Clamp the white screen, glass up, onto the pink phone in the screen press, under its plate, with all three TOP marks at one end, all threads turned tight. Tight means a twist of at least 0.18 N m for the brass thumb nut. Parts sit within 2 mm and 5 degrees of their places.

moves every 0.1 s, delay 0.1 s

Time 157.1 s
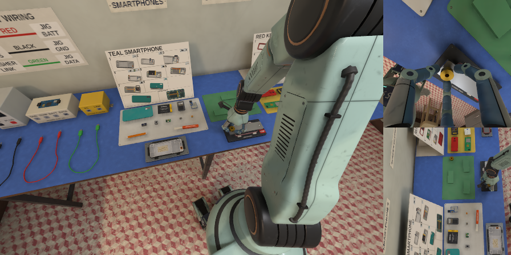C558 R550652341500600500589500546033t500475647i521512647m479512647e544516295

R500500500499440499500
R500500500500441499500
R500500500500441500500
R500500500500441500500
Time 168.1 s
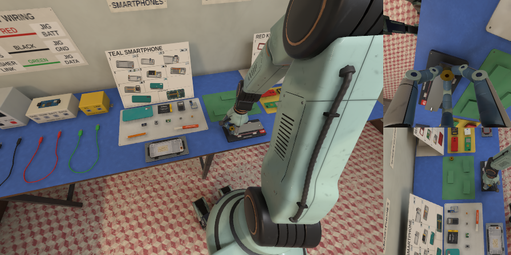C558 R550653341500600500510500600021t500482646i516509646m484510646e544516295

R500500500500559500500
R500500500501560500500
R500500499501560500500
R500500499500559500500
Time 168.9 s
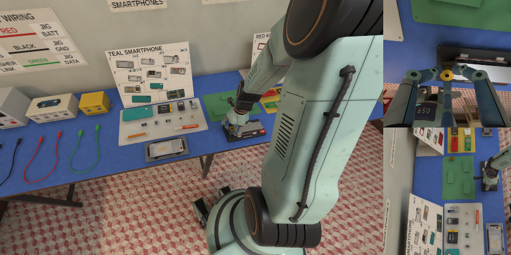C558 R550653341500600500595500468021t500481646i516509646m484510646e544516295

R500500500500558500500
R500500500500559500500
R500500500501555500500
R500500500500535500500
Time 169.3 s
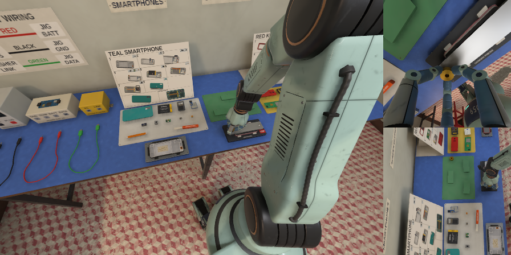C558 R550653341500600500535500406021t500482646i516509646m484510646e544516296

hold
R500500500500502500500
hold
Rt500508496i489494495m509492495
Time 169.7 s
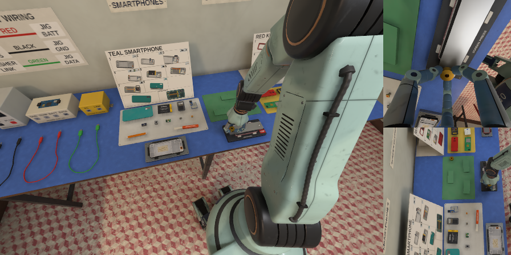C558 R550653341500600500504500400021t500482646i516509646m484510646e544516295

R500500500500499500500t500503499i496498499m503497499
R500500500500498500500t500499500i501501500m499501500
R500500500500496500500t500497500i503502500m497502500
R500500500500491500500t500496500i503502500m497502500
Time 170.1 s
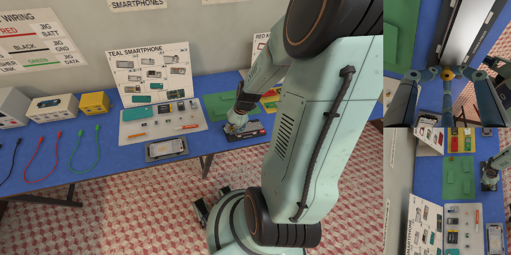C558 R550653341500600500505500400023t500480647i517510647m483510647e544516295

R500500500500472500500
R500500500500452499500i502501500
R500500500500442499500t500499500
R500500500500442500500t500499500i502501500m499500500
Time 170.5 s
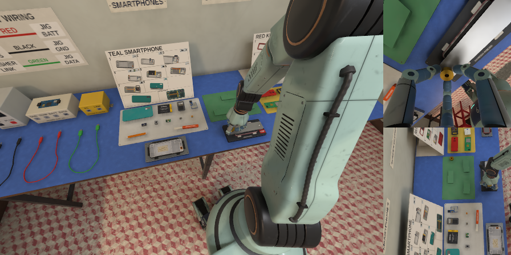C558 R550653341500600500546500411030t500477647i520511646m480512647e544516295

R500499500500441500500
R500499500500441500500
R500500500500440500500
R500500500500440500500
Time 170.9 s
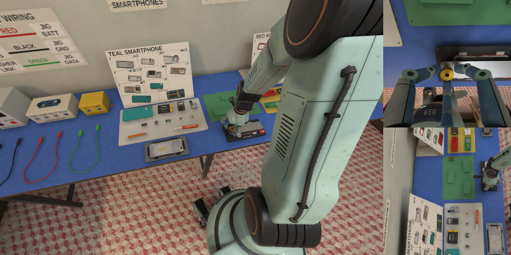C558 R550653341500600500598500479033t500476647i521512646m479512647e544516295

R500500500500441499500
R500500500500441499500
R500500500499441500500
R500500500499441500500
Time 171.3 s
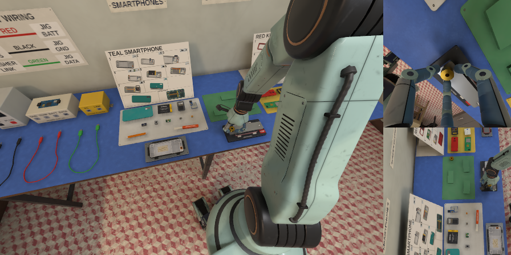C558 R550653341500600500577500564033t500476647i521512646m479512647e544516295

R500500500500441500500
R500500500500441500500
R500500500500440499500
R500501500500441499500
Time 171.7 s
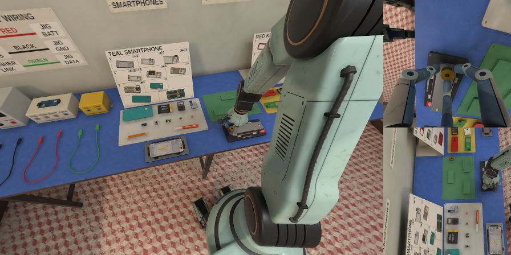C558 R550653341500600500499500600033t500476647i521512646m479512647e544516295

R500500500500441500500
R500500500500441500500
R500500500500441499500
R500500500500441499500
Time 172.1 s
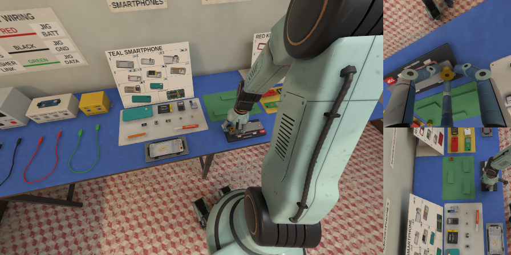C558 R550653341500600500421500561033t500476647i521512647m479512647e544516295

R500500500500440499500
R500500500500441500500
R500500500499441500500
R500500500500440499500
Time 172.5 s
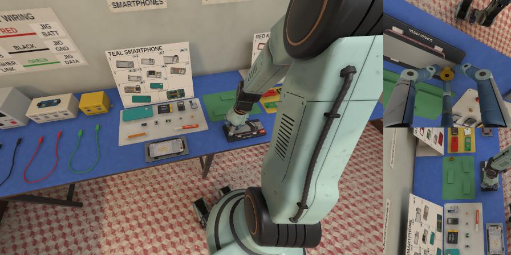C558 R550653341500600500403500477033t500476647i521512647m479512647e544516295

R500500500500441499500
R500500500500445500500
R500500500500466500500
hold
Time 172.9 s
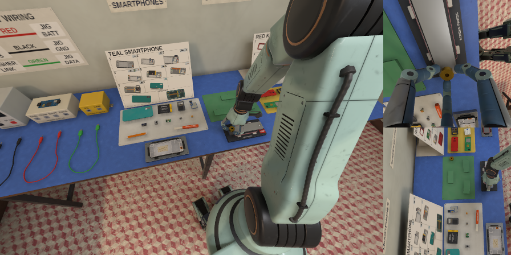C558 R550653341500600500456500410033t500476647i521512647m479512647e544516295

hold
R500500500500500500500
hold
Rt500505500i496498500m504498500
hold
R500500500500501500500t500505500i496498500m504498500
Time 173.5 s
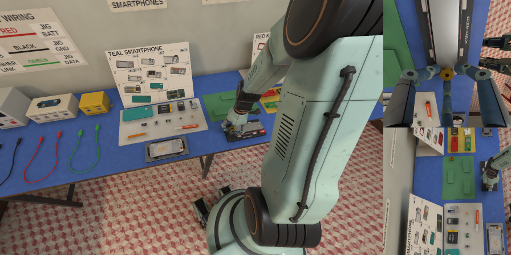C558 R550653341500600500465500406032t500477647i521512647m479512647e544516295

R500500500500502500500t500501500i496497500m504497500
R500500500500502500500i496497500m504497500
R500500500500503500500t500503499i497498499m503498499
R500500500500509500500t500509497i492496496m508495496
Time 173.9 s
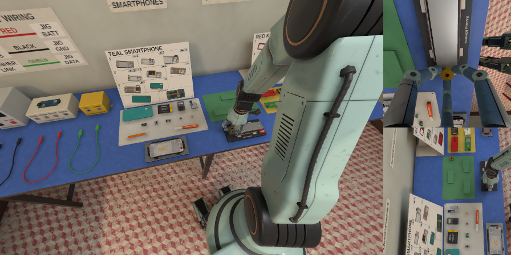C558 R550653341500600500463500407024t500479647i518510647m483510647e544516295

R500501500500529500500t500513494i486493492m513492492
R500501500500548500500t500513494i485492491m515491491
R500500500500557500500i485493492
R500500500500559501500m514491492
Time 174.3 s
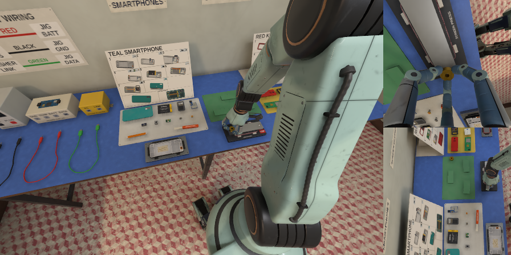C558 R550653341500600500429500430021t500482646i517509646m484510646e544516295

R500500500500559501500
R500500500500559500500m513490492
R500500500500559500500
R500500500500558500500
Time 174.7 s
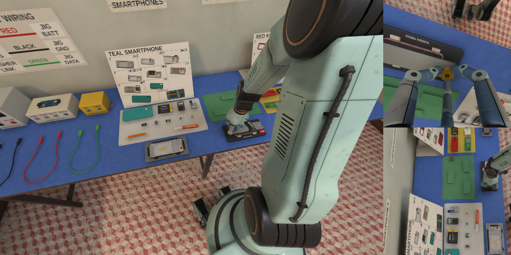C558 R550653341500600500401500512021t500482646i517509646m484510646e544516295

R500500500500559500500
R500500500500559501500
R500500500501559501500
R500500500500560500500i485495493
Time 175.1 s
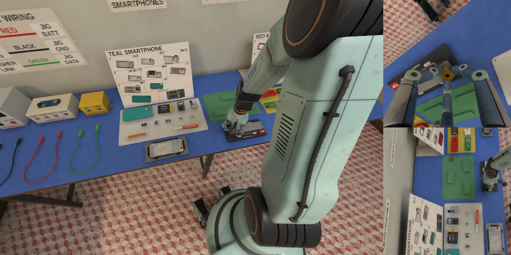C558 R550653341500600500446500584021t500482646i517509646m484510646e544516296

R500500500500559500500
R501500500500558500500
R501500500501558501500
R501500500501560501500
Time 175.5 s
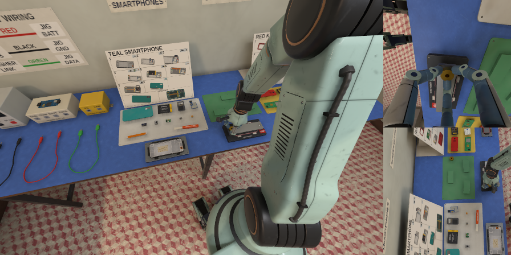C558 R550653341500600500532500595021t500482646i516509646m484510646e544516296

R501500500500560500500
R500500500500560500500
R500500500500559500500
R501500500500559500500
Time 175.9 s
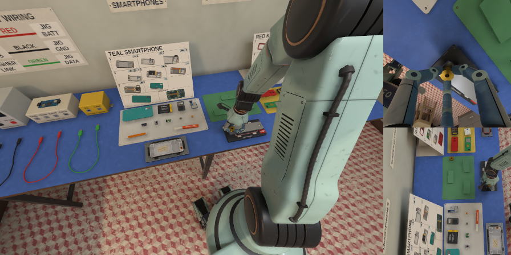C558 R550653341500600500594500534021t500482646i516509646m484510646e544516295

R501500499500560500500
R501500499501559500500
R500500499501559500500
R500500499500558500500
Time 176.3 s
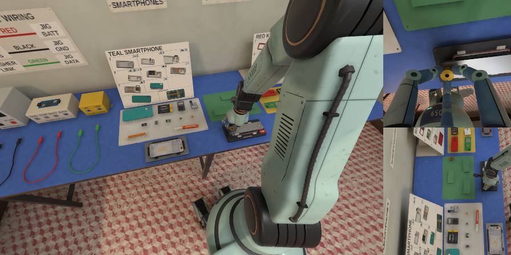C558 R550653341500600500585500447021t500482646i516509646m484509646e544516295

R500500499500558501500
R500500499500554500500
R500500499500534500500
R500500500500512500500
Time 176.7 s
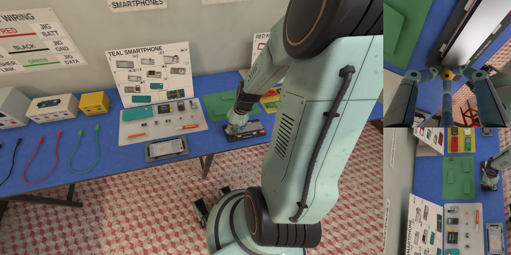C558 R550653341500600500516500401021t500482646i516509646m484509646e544516295

hold
R500500499500500500500
Rt500508496i488496494m511492494
Rt500503499i496499498m504497498
R500500500500498500500t500499500i501501500m499501500
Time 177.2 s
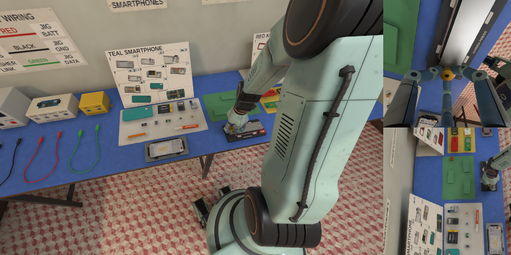C558 R550653341500600500505500400021t500481646i516509646m484509646e544516295

R500500500500496500500t500497500i503502500m497502500
R500500500500491500500t500496500i504502500m497502500
R500500500500475500500
R500500500500458500500i502501500m498501500
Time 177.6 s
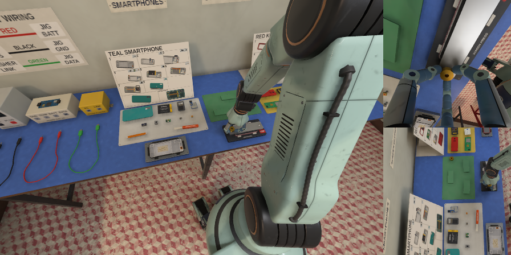C558 R550653341500600500512500401027t500478647i519511646m481511646e544516296

R500500500500451499500t500499500m499501500
R499500500500450499500t500499500m499501500
R499500500500448500500
R500500500500448500500i501501500
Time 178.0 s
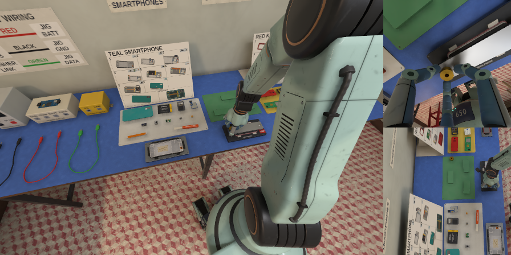C558 R550653341500600500572500431032t500476647i521512646m479512646e544516295

R501500500500449500500
R500500500500449500500
R500500500500449500500
R500500500500450499500
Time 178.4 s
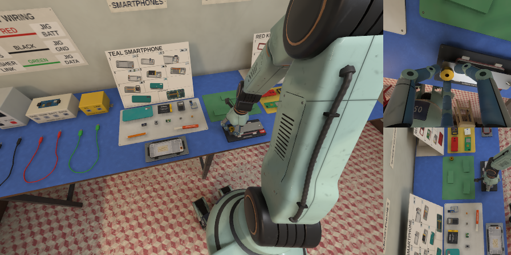C558 R550653341500600500600500502033t500476647i521513646m479512647e544516295

R500500500500450499500
R500500500499449500500
R500500500499449500500
R500500500500453500500
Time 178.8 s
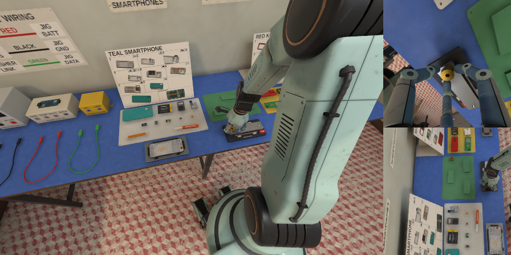C558 R550653340500600500570500571033t500476647i521513646m479512647e544516296

R500500500500471500500
R500500500500490500500
hold
hold
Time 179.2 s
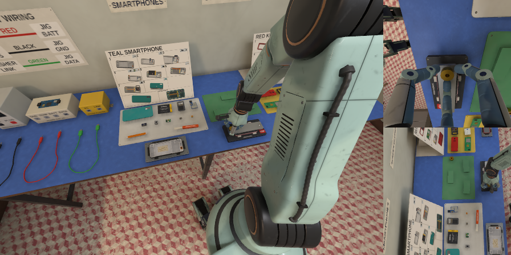C558 R550653341500600500532500595033t500476647i521513646m479512647e544516296

Rt500505500i497498500m504498500
R500500500500501500500
Rt500505500i497498500m504498500
R500500500500502500500t500505500i497498500m504497500
R500500500500504500500t500501500i497498501m500500499
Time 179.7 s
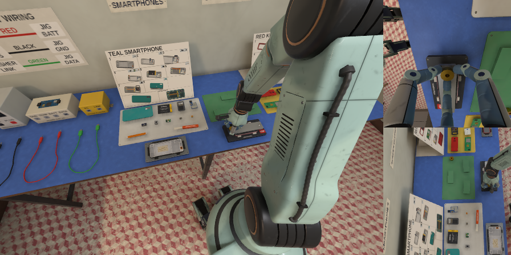C558 R550653341500600500533500594026t500480647i519511646m482511647e544516296

R500500500500509500500i496498501
R500500500500528500500t500504498i497499499m505497498
R500500500500547500500t500509496i492496495m510494496
R500500501500556500500t500512495i489494493m513492495
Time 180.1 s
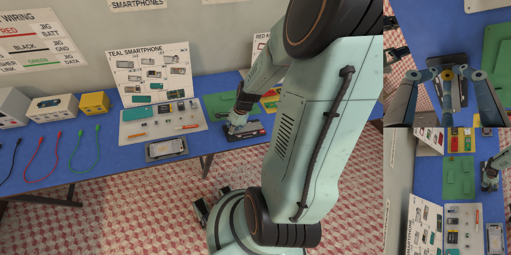C558 R550653340500600500552500585024t500480647i518510648m482511646e544516295

R500500501500558500500t500512495i487493493m513492494
R500500501501559500500t500513494i486493492m513492493
R500500501501557500500i485493492m514492493
R500499501500557501500
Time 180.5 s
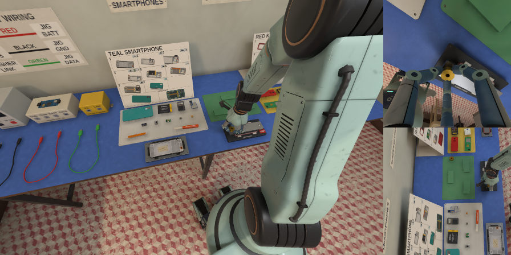C558 R550653340500600500599500515021t500482647i517509646m484509646e544516296

R501499500500556501500
R501500500500549500500
R500500500500539499500
R501499500500535500500
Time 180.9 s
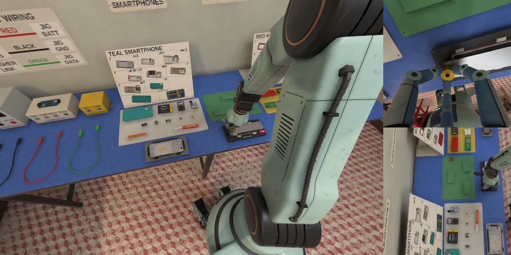C558 R550653341500600500579500439021t500482646i517509646m484509646e544516296

R501499500501531500500
R501500499500520500500t500511495i487493493m513493493
R501500499500507500500t500513494i486492492m514492492
Rt500512495m514492493
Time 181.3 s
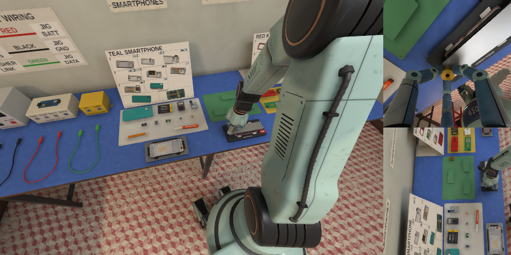C558 R550653341500600500546500411021t500482646i517509646m484509646e544516296

hold
Rt500509496i489494495m511494495
R501499500500499500500t500503499i496498499m504498499
Rt500499500i501501500m499501500
Rt500497500i503502500m497502500
R500499500t500495499i504503499m496502499
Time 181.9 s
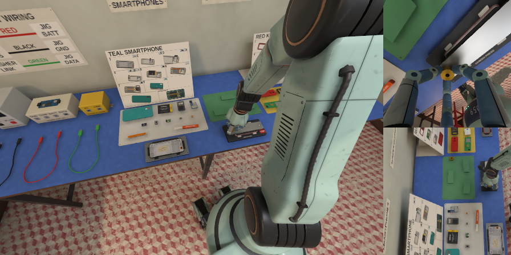C558 R550653341500600500545500411023t500481647i518509647m483509647e544516296

R500492501t500491499i507505500m492505500
R502485504500499500500i505503500m494504500
R509482516500491499500t500496500
R517483530501480499500i501501500
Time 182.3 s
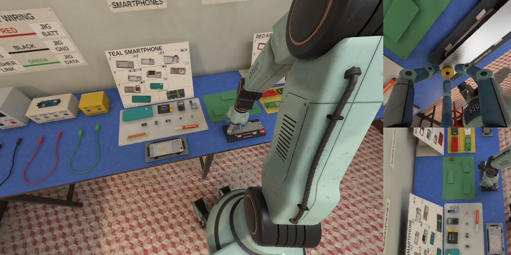C558 R550650341500600500546500411038t500472646i524513646m477513646e544515293

R521490538504466498500
R522497540507455497500
R523500541510450493500
R523500539513450490500
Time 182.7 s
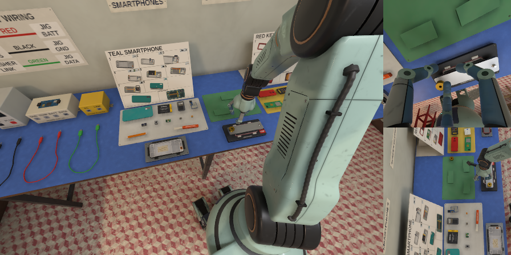C558 R558645357501600506582503443041t500472646i525514646m475514646e547517297

R522500538513450488500
R522500539512451485500
R523500540508452483500
R523500540503452483500
